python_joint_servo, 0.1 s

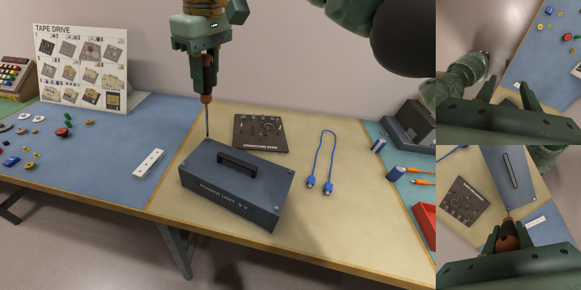R joints 131 -6 -100 46 -105 124 138, 577 26 1084, 0 1 -100, -78 63 0, 32. L joints 146 64 -99 101 -129 153 -113, 439 361 1124, 0 0 -100, 100 0 0, 50. Torso joints 217. Base. Head 0 43. Camera 204 0 1255, 73 0 -68, 0 -100 0
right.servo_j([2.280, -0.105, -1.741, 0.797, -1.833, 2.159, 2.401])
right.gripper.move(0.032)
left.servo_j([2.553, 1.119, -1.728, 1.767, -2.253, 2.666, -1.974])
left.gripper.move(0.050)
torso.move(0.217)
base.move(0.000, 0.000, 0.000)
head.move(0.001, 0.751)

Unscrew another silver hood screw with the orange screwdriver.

right.servo_j([2.273, -0.102, -1.739, 0.804, -1.835, 2.150, 2.408])
right.gripper.move(0.000)
